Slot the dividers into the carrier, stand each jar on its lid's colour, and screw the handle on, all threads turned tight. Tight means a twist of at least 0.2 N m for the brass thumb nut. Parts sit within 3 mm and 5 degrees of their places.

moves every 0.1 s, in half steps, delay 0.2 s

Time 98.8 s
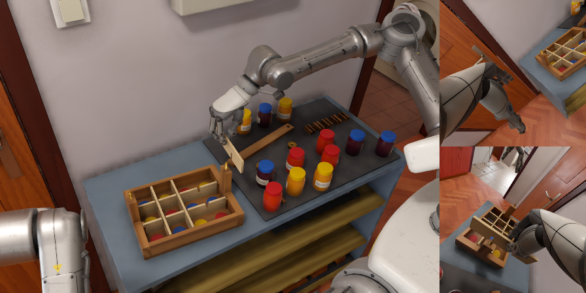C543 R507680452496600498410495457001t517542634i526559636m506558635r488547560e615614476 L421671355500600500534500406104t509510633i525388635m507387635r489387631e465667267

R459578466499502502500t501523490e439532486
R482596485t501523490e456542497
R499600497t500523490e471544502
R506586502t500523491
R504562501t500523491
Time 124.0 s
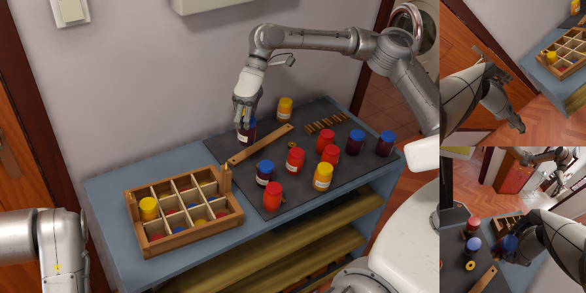C543 R524678470500600501453501412039t514522634i526577635m507578635r489547560e617628481 L421671355500600500534500406104t509510633i525388635m507387635r489387631e465667267

R437472420500470500500t503535489e399496457
R434490423500470500500t503535489e397504450
R436512430500472500500t503535489e402514448
R458552453500480500500t503534490i498482496m500484495e431534467
R480584478499490502500t503533490m500485495e467548490
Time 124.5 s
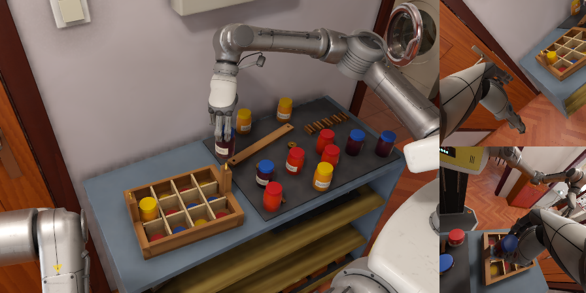C543 R507669448500600500479500402039t514523634i525578635m506578635r488547560e592626471 L421671355500600500534500406104t509510633i525388635m507387635r489387631e465667267

R498600495t503532490i498483495
R503596499t502531491i498483495m500486495
R504578499t502530492i498484496
R503556499t502530491
R503528499t502531491e494516498
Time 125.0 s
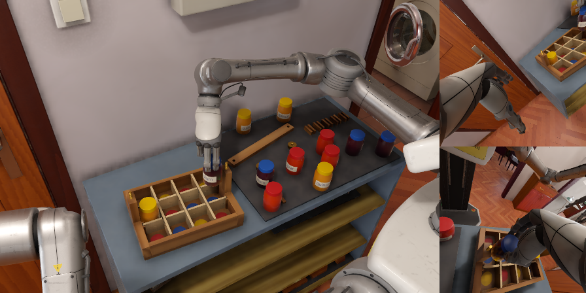C543 R498691439500600500492500400039t514523634i526577635m506578635r488547560e583638468 L421671356500600500534500406104t509510633i525388635m507387635r489387631e465667267

R504508499t502531491e497500497
Rt503533490i498483495m500485495e497498497
Rt503534490
Rt502531491i498484496m500486495
R508500496t502526493i498486497m500488496
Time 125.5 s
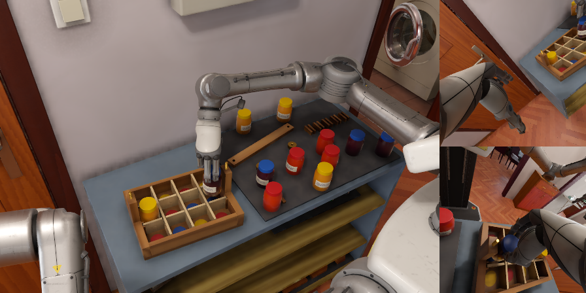C543 R498699439500600500492500400039t514522634i526577635m507578635r488547560e583641469 L421671355500600500534500406104t509510633i525388635m507387635r489387631e465667267

R513506494t501523494i498488497m500490497
R512508496t501521495i498489497m500491497
R507508498t501519496i498489498m500491498
R504516499t501518496i498490498m500492498
R503528499t501517497
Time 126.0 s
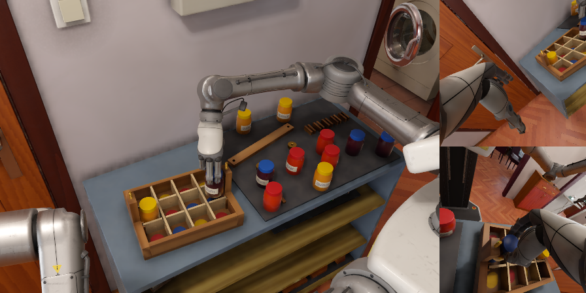C543 R499700438500600500492500400040t514522634i526578635m507578635r488547560e584642470 L421671355500600500534500406104t509510633i525388635m507387635r489387631e465667267

R503538499t501517497i499491498
R504544499t501517497m500493498
R504536499t501517497
R503522499t501516497
R503512499t501516497i498492498e491504495
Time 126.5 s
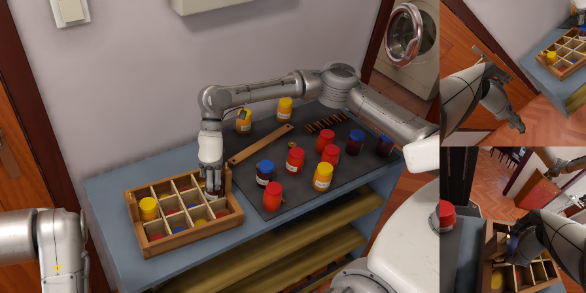C543 R500709438500600500491500400040t514521634i526577635m507578635r488547560e584648470 L420671355500600500534500406104t509510633i525388635m507387635r489387631e465667267

R503508499t501516497
Rt501516497
Rt501516497
Rt501516497i499493499
Rt501516497
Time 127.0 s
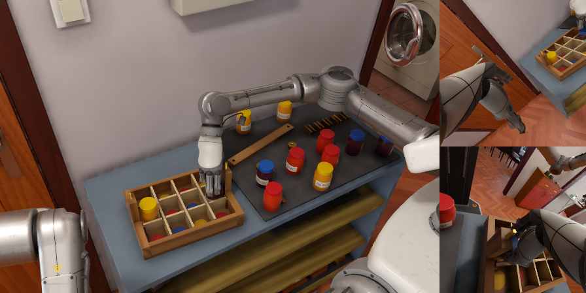C543 R499713438500600500491500400040t514521634i525577635m507578635r488547560e584649470 L421671355500600500534500406104t509510633i525388635m507387635r489387631e465667267

Rt499492500i500505500m500504500
Rt498488500i499505500
Rt498488499i498505500m500504500
Rt499491499i499505500m500505500
R504498499t500499500i500505500m500505500
Rt500503500i501505500m499505500
Rt501505500
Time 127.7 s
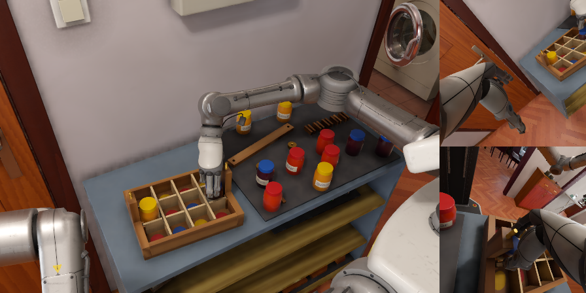C543 R500713438500600500492500400056t512510634i524582635m507582635r488547560e584649470 L421671355500600500534500406104t509510633i525388635m507387635r489387631e465667267

Rt501504500
hold
hold
R503474499i501500500r501496511
R503450497
R505426498r501497508
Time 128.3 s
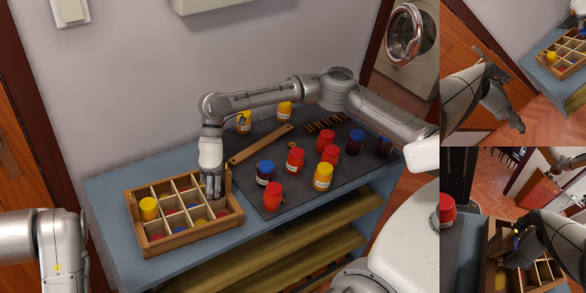C543 R500713438500600500491500400058t513514634i525588635m506588635r488547560e584649470 L421671355500600500534500406104t509510633i525388635m507387635r489387631e465667267

R510412502500502500500r500500503e503452499
R531414515500508500500e529448513
R556428527500516500500e564454529
R577454539500524500500e588468540
R590476545500526500500e604480542
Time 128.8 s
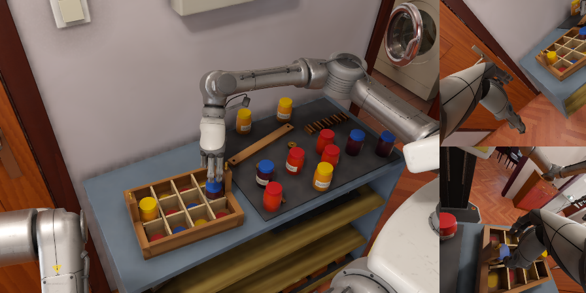C543 R501697439500600500490500400058t513514634i526588635m506588635r489543571e588639471 L420671355500600500534500406104t509510633i525388635m507387635r489387631e465667267

R593496548498526499500e608488537
R592506546498528499500
R588518545499528497500
R584532543501526498500
R570552536500520500500e577514511
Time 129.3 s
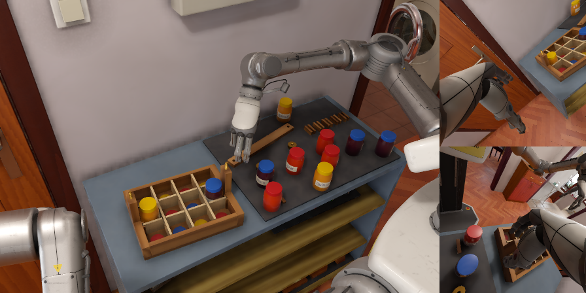C543 R524689451499600500466500406058t513514634i526588635m506588635r489543572e617632482 L421671355500600500534500406104t509510633i525388635m507387635r489387631e465667267

R553566525498514499500
R528562512500508500500
R509550503
R504528501
R503508499
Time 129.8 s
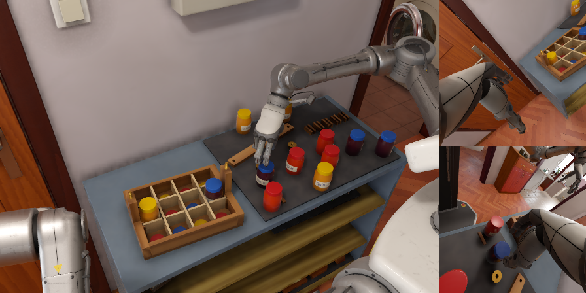C543 R540703459500600500450500413058t513514634i526588635m506588635r489543572e635637485 L421671355500600500534500406104t509510633i525388635m507387635r489387631e465667267

R503498499500500500500
hold
R503500499
R502506501
R504512501
R504522501
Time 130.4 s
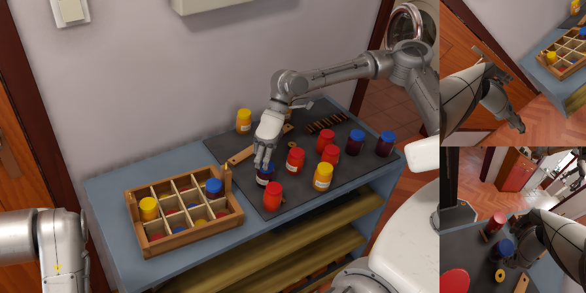C543 R540707459500600500450500413058t513514634i526588635m506588635r489543572e635639485 L421671355500600500534500406104t509510633i525388635m507387635r489387631e465667267

R503530499
R503526499
R502514501e494502500
R502504501e494500500
Re494500500
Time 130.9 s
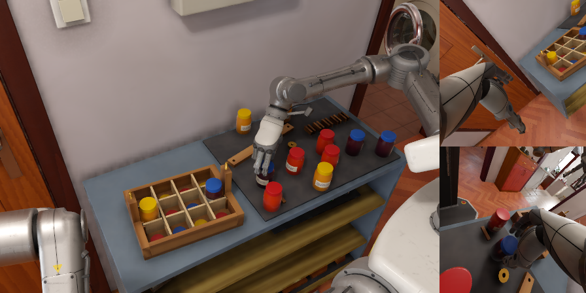C543 R540713459500600500450500413058t513514634i526588635m506588635r489543572e635642486 L421671355500600500534500406104t509510633i525388635m507387635r489387631e465667267

hold
hold
Rt500502500i500498500m501499500
Rt501505500i500495500m501495500
Rt501508500i500492500m500492500
Rt502510500i500490500m500490500
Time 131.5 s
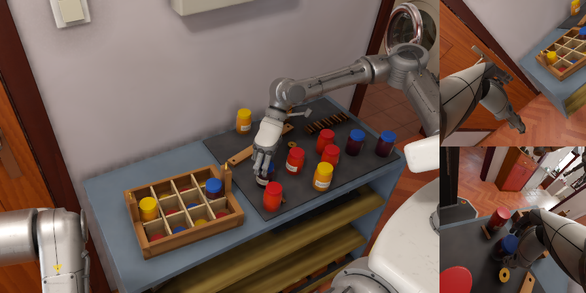C543 R540714460500600500450500413058t513514634i526588635m506588635r489543572e634641485 L421671355500600500534500406104t509510633i525388635m507387635r489387631e465667267

Rt500500501i500499500m500500501
Rt500510499i499496499m500496499r500500498
Rt502527493i498489497m499489496r500500497
Rt504540486i498480495m499481493r500500497
Rt503537486r500500497
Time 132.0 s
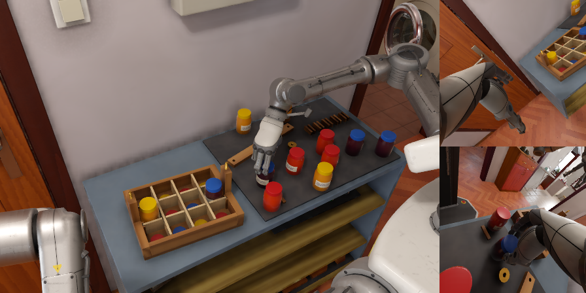C543 R540714460500600500450500413043t514521634i526580635m507581635r489543571e634641485 L421671355500600500534500406104t509510633i525388635m507387635r489387631e465667267

Rt504539486i498477494m500478493r500500497
R503494499t504538486r500500497
R503478499t503538486r500500497
R502460501t504539486i497479495m499480493r500501497
R493436502500502500500t503536487i497481495m499481493r500501497
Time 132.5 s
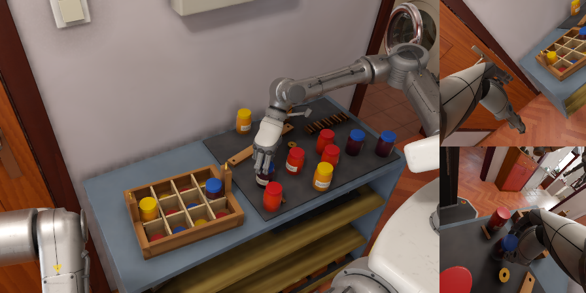C543 R540713460500600500450500413039t514524634i526578635m507579635r489543566e634641485 L421671355500600500534500406104t509510633i525388635m507387635r489387631e465667267

R478418503500508500500t503534488i498482495m499482494r500501497
R447424504500516500500t502532490i498483496m500483495r500501498e460464492
R418442504500524500500t502531490m500484495e436470490
R399464502500530500500t502531490i498484496r500502499e424482487
R394480498500534500500t502530491m499485495e421488484
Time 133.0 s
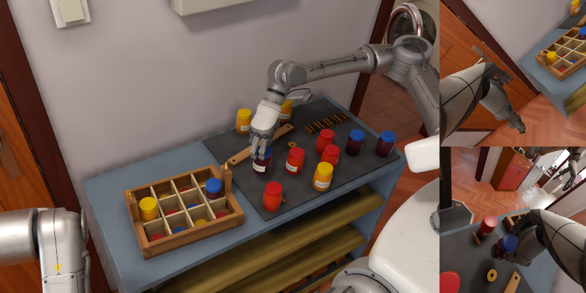C543 R534697460500600500445500417039t514524634i526578635m507579635r489545561e631634484 L421671355500600500534500406104t509510633i525388635m507387635r489387631e465667267

R396490494499534502500t502529491e416490480
R395494490501534503500t502529491e413490475
R395498483503534503500t501529491e411490470
R396500477501534503500t502531491m500484495e411488464
R395500473501534503500t502532490i498483496e411488457
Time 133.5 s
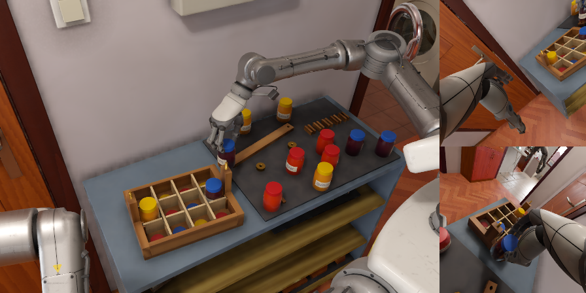C543 R509692460501600499425500434039t514524634i526578635m507579635r489547560e610630479 L420671356500600500534500406104t509510633i525388635m507387635r489387631e465667267

R397498467503536503500t502532490e409486450
R401498462503536503500t502532490e412482443
R403498456501534503500t502532490e411484434
R405500451501534503500t502532490
R406504447501534503500t502532490
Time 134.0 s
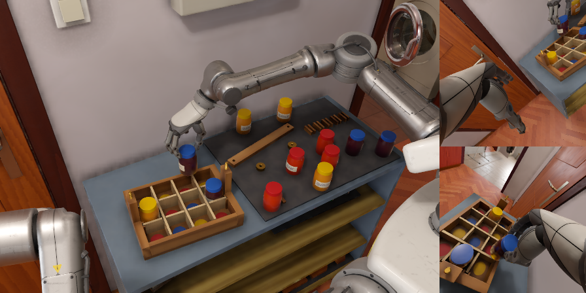C543 R477692452501600500407501464039t514523634i526578635m507579635r489547560e586625467 L420671355500600500534500406104t509510633i525388635m507387635r489387631e465667267

R412510445503532503500t502531490
R420516445503530503500t502531490e419514413
R441524457501522503500t501531490e437522428
R465528473501514503500t501532490
R487520489t501532490
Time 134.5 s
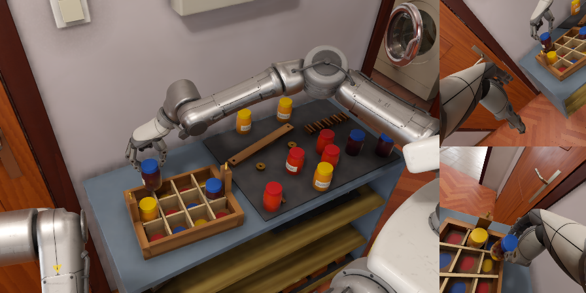C543 R454694439501600500400501490039t514523634i526578635m507579635r489547560e564625446 L420671355500600500534500406104t509510633i525388635m507387635r489387631e465667267

R499506496501502503500t501532490
Rt501531490
Rt501531490
R503498499t501529491i498485496m499486495
R504506501t500524493i498487497m500488496
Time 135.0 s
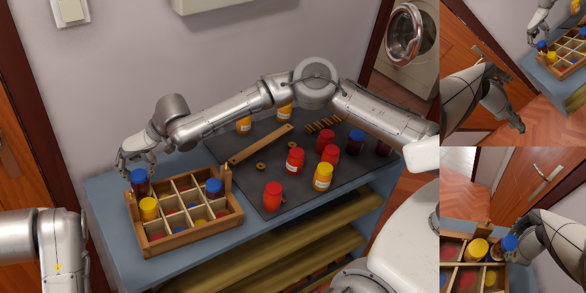C543 R447699434500600500400500500039t514523634i526578635m507579635r489547560e559627441 L421671356500600500534500406104t509510633i525388635m507387635r489387631e465667267

R506516502t500521495i498489498m500489497
R506524502t500519496i498490498m500490497
R504528499t499518496i498491498m499491497
R504538499t499517496m500492498
R504544499t499516496i499492498
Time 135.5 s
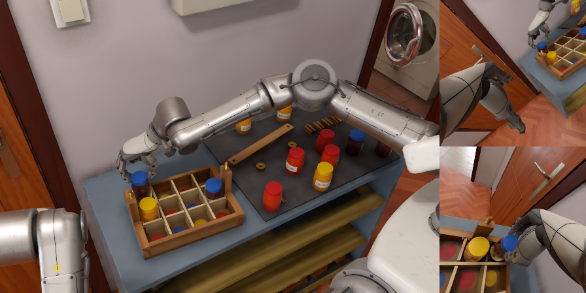C543 R447701435500600500400500500040t514523634i526578635m507579635r489547560e559629441 L421671355500600500534500406104t509510633i525388635m507387635r489387631e465667267

R504536499t499516497m500493498e488528493
R503522499t499515497e491518490
R504510499t499515497i499493499
R505506498t499515497
R504502499t499515497
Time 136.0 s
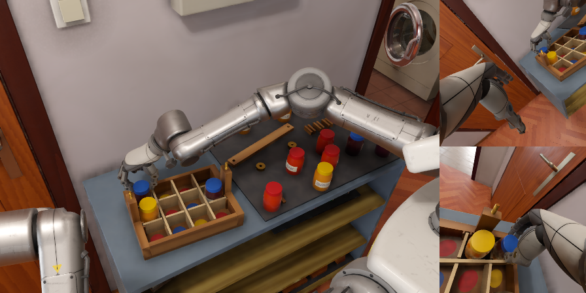C543 R447712435500600500400500500040t514522634i526578635m507579635r489547560e557634441 L420671355500600500534500406104t509510633i525388635m507387635r489387631e465667267

Rt499515498
Rt499515498m500494499
Rt499515498
Rt499492500i500505500m500504500
Rt498488499i499506500
Rt498488499i498506500m499503499
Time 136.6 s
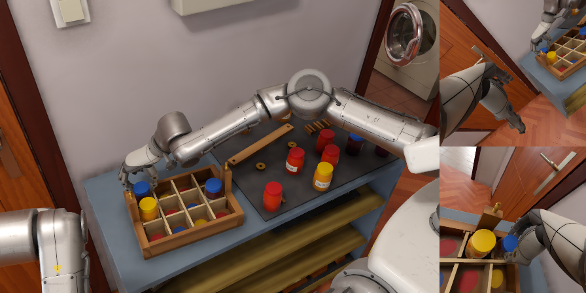C543 R447713435500600500400500500041t514522634i526578635m507579635r489547560e557635440 L421671355500600500534500406104t509510633i525388635m507387635r489387631e465667267

Rt499491499i499506500m500504499
Rt500499500i500505500m500505500
Rt500503501m500505501
hold
hold
